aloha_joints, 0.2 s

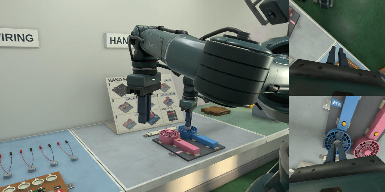R joints 93 42 -110 118 -97 73 -104, 383 -150 69, 1 0 -100, 1 100 0, 10. L joints 107 73 -93 117 100 -99 44, 378 328 233, 1 0 -100, 0 100 0, 12. Torso joints 382. Base. Camera 119 847 417, 44 -87 -21, -89 -45 1
[1.868, 1.280, -1.626, 2.042, 1.747, -1.731, 0.771, 0.11, 1.628, 0.738, -1.917, 2.051, -1.689, 1.273, -1.811, 0.09, 0.382, 0.000, 0.000, 0.000]

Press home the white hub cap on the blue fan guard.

[1.871, 1.275, -1.624, 2.035, 1.751, -1.737, 0.771, 0.11, 1.638, 0.735, -1.937, 2.050, -1.680, 1.258, -1.813, 0.09, 0.380, 0.000, 0.000, 0.000]
